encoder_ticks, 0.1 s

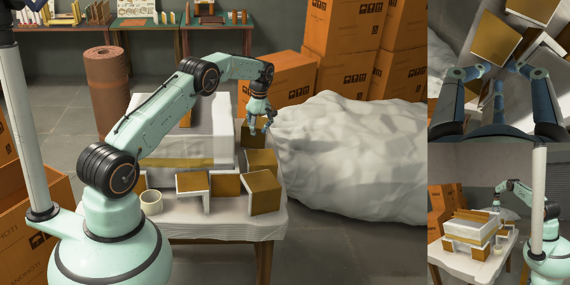R joints 15 58 48 2 70 -134, 652 -175 96, -1 1 -100, -47 88 1, 35, tips 0 -25 146, 22 13 146, -22 13 147. Torso joints 313. Base. Camera -614 -577 884, 76 36 -54, 42 -91 -1
2220,2711,2594,2068,2839,524,35,0,-25,146,22,13,146,-22,13,147,313,0,0,2048

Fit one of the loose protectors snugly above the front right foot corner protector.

2237,2760,2583,2068,2798,505,35,0,-26,147,22,13,146,-22,13,147,313,0,0,2048
